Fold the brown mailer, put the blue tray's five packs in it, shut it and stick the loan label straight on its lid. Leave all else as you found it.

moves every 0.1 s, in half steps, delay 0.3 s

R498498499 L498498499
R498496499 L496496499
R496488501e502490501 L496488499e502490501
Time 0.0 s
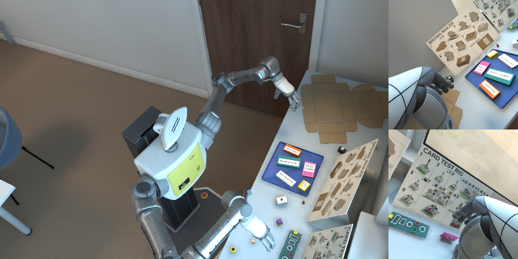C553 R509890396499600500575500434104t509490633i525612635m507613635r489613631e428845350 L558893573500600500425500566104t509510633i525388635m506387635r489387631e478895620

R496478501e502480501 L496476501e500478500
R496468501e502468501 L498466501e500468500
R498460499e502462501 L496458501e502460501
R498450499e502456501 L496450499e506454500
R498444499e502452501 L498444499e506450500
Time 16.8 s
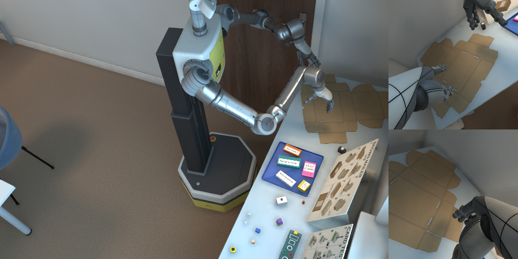C553 R600902574467594507592534480104t509490633i525612635m506613635r489613631e524867522 L584890640469594515416466542059t526412616i537344603m506330605r476340601e538866716

Rt514572480i508524478m500543472r489536475
Ri504512487r491525479
Ri502506492r495514486
Rt502507494i501505493m499503497r498506493
Rt501503497
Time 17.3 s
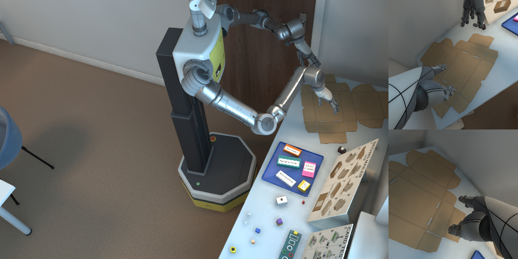C553 R600902574467594507592534480066t524576625i536652608m507663612r478651611e524867522 L584890640469594515416466542059t526412616i537344603m506330605r476340601e538866716

R509514492500496500500r500501499e509488492 L513512506500496500500
R527544479500490500500e513478485 L541538518500492500500
R543568467499486502500e515478492 L561560526500488500500
R551576463502486501500 L571568529500484500500
R551578463502486501500 L570570531502484501500
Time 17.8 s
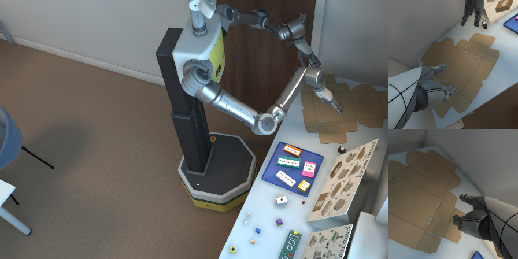C553 R602905573466594506592534482058t526588616i537655604m506670606r475660600e524867522 L586892641469594514415466541059t526412616i537344603m506330605r476340601e538866716

R546578463501486498500 L570568531502484499500
R540580462501486498500 L568566530501486496500
R532584461501486498500 L570566531501486496500
R520568466501490498500 L571566529501484498500
R509532482 L571568527501484498500
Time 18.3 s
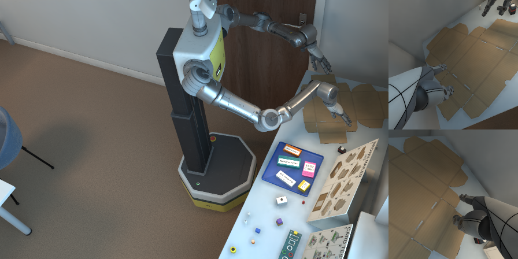C553 R615925564463593502593537494058t526588616i537655604m506669606r475660601e528863524 L605909649465593511412464529059t526412616i537344603m506330605r476340601e538869714

R500506494 L564576525501484496500
L549586518501486496500
L530572511501488496500
L513538504
hold
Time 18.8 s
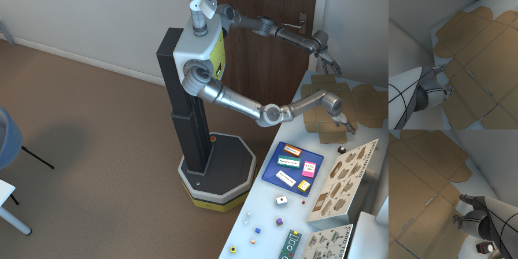C553 R619936559463593500593537500058t526588616i537655604m506669606r475660601e530862530 L624931657463593506408463516059t526412616i537344603m506330605r476340601e542872704

hold
hold
hold
R495526503 L496524501
R493550504 L495548503
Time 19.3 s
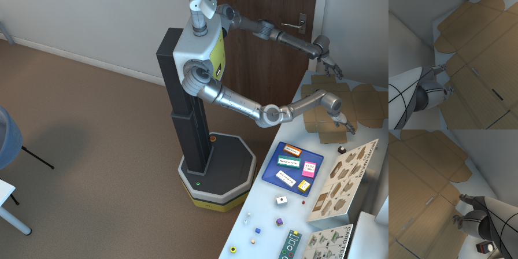C553 R619936559464593500593536499058t526588616i537655604m506669606r475660601e530862530 L626936657465593505408464513059t526412616i537344603m506330605r476340601e542874702

R493554504 L495554503500502500500
R491540502 L496540499
R480520505500500500500 L480520490500500500500
R462504508499502502500 L465504484501500502500
R443496510500506506500m502498502 L458496486502504507500m500502502
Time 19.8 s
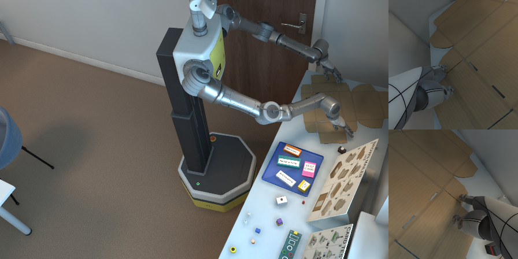C553 R618945559463593500593537499058t526588616i537655604m506669606r475660601e530863535 L625945658464593505408464514059t526412616i537344603m506330605r476340601e542876700

R432494513502510509500e467530457 L462492493502510509500m501503504
R423494515502512509500m501498503 L466492503502514509500
R414494515500514508500m501498504 L467494507500516506500m501503504
R408496517500516506500 L465496506500516506500m502504505
R403496518502518507500m500496505 L461496505501518504500m502504506
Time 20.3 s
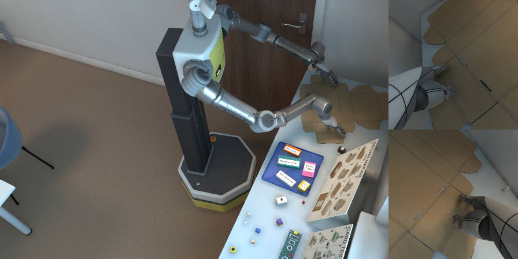C553 R607946562461592502592539495059t526588616i537655604m506671603r475660601e524870528 L618946656462592508410461517060t526412616i537344603m505329603r476340601e538878701

R398498520503518505500 L458498507501520504500
R396500522501518504500 L457500504501520504500
R396502522501520504500m500500499e437538486 L459500505501518504500m502504506
R400502521500518506500m500501498 L458500502501518502500
R406502521500518506500m499502497 L460500501499518502500
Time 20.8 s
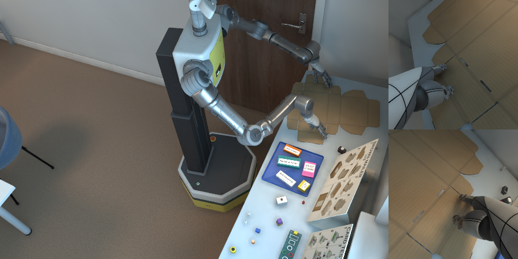C553 R584944567461592509590540482057t526588616i537655604m506667609r475660601e508882519 L609945658462591514414459531059t526412616i537344603m506329604r476340601e534877707

R413502520501516504500m499502496 L463502499501518504500
R421502521501514504500m499502496 L466500501501516504500
R433498516501512504500m499502496 L471496498501512504500
R462478503m499502495 L488478499m503504505
R488458492m500503493 L506458502499504502500
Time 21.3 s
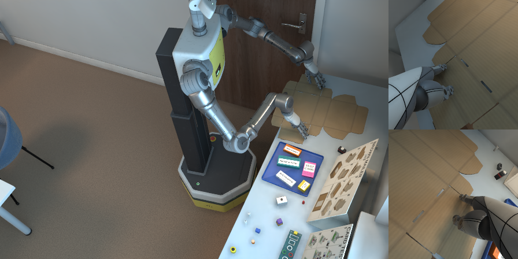C553 R561945573463592515586540468057t526588616i537655604m506668607r475660601e491892516 L600945659464591520420459544059t526412616i537344603m505330605r476340601e529876713

R501458490500488500500m500503496e518486480 L514458502494506492500m501501500
R499474496499478496500m501500500e516484475 L512476503487506482500m499497497
R498484501498472493500 L507488504484506477500m498497496
R495484503498470491500 L507490506483506474500
R496484501498470491500m500499501 L507492506483508474500m499499499
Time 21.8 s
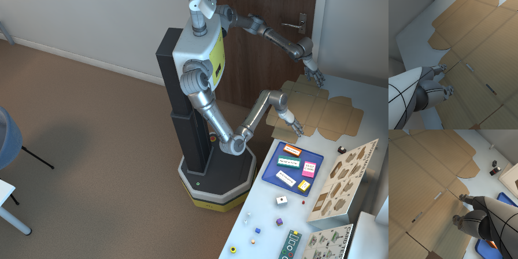C553 R555938574462591514586540469059t526588616i537655604m506672602r475660601e486894515 L600939659469593520422463550057t526412616i537344603m508334609r476340601e529874716

R496486499499472489500 L507492506483508474500
R498486501499472489500 L509492505483506474500
R496488499498474491500 L507492504484506477500
R496492501499482496500 L503496503490504485500
hold
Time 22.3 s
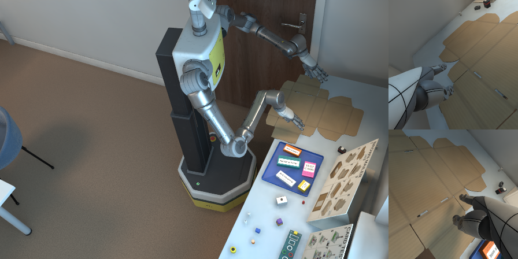C553 R555935574468595503594532491058t526588616i537655604m506669606r475660601e487890509 L604937660492599506420490559059t526412616i537344602m506330605r476340601e518874723

R498498499
L499498498
hold
hold
R498498499e490512514
